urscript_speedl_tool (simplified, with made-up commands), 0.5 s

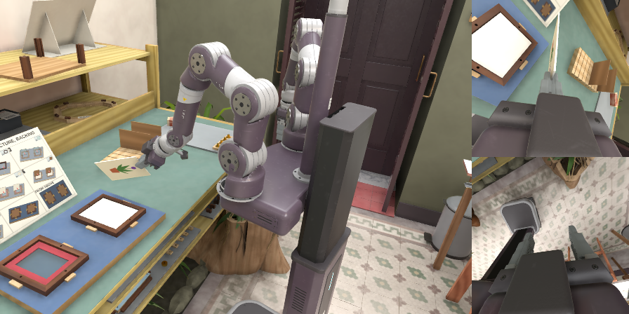R 251 614 1422, 0 100 1, 58 -1 81, 71. L -290 604 1072, -66 67 34, 0 -45 89, 3. Base. Camera 786, 3 46 89, 100 -6 0

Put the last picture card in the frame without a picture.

right: speedl(in_tool([0.001, 0.000, 0.000, 0.00, 0.00, 0.00]), a=5)
right: rq_move(62)
left: speedl(in_tool([0.185, -0.208, -0.016, -0.12, -0.33, -0.71]), a=5)
left: rq_move(255)
set_base([0.000, 0.000, 0.000])
